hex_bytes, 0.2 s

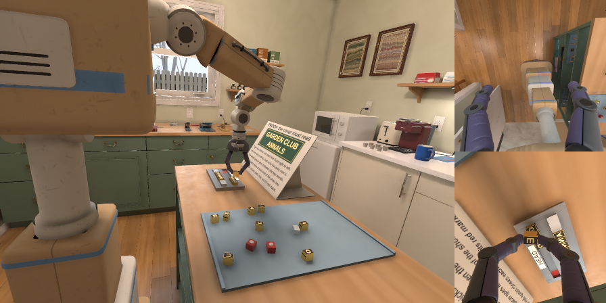R 60 335 866, 1 100 0, -98 1 22, 19, tips 0 -18 146, 0 18 146. L -571 15 808, 0 100 0, 96 0 28, 126, tips 0 75 146, 0 -74 147. Base. Camera 416, 2 27 96, 100 -6 0

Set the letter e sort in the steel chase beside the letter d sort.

6B98AE8167F47F049CF8B800800800800800800800800800800800800000800800800800800800800800800
